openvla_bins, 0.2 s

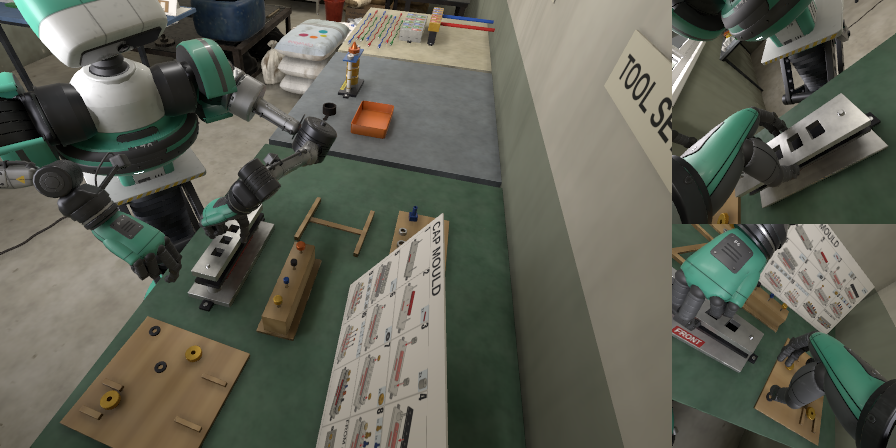R -337 86 698, -6 74 67, 96 23 -16, 39, tips 15 20 124, 24 73 125, 6 73 125, -10 40 66, -22 39 60. L -243 26 846, -3 71 70, 96 21 -17, 50, tips 15 -15 124, 24 -80 125, 6 -80 125, -10 -43 56, -22 -41 51. Base. Camera 702, 4 -72 -70

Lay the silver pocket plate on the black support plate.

128 128 128 128 128 128 103 128 128 128 128 128 128 128 128 128 128 128 128 128 128 128 130 129 127 128 126 126 92 128 128 128 128 128 128 128 128 128 128 128 128 128 128 128 128 128 128
